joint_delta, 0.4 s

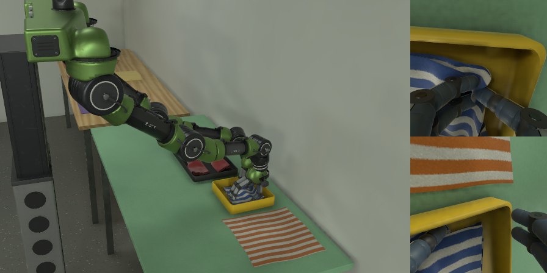R joints -15 45 35 -2 -70 -167, 636 -63 51, -50 -1 -86, -86 -3 50, 74, tips 0 -46 146, 12 45 147, -12 45 147. L joints -13 39 41 -4 -41 -161, 728 54 26, -3 -13 -99, 100 1 -4, 0, tips 0 5 143, 12 -9 145, -12 -7 146. Torso joints 722. Base. Camera -41 -1378 1014, 33 84 -43, 94 -35 3

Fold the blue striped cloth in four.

R499509469500523502501t500500500i500500500m500500500 L500501496500503500500t500491495i500507497m500509496 B500500500
